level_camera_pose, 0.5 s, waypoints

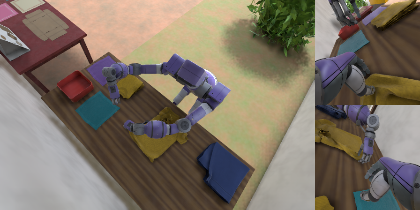R -232 1063 567, 0 100 0, 22 0 -97, 37, tips 15 20 124, 21 72 126, 4 72 125, -13 73 122. L -126 1173 383, 3 100 -3, 79 -4 -61, 37, tips 15 -21 125, 21 -73 125, 4 -73 126, -13 -73 122. Base. Camera 1196, 5 89 44, 100 -6 0
R442766392500600500522500403037t500500500i500500500m500500500r500500500 L468793346503600497579496439037t500500500i500500500m500500500r500500500 B500500500

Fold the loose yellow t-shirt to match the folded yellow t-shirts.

Rt499499500i499500499 L469796345503600497579496439038t500501500
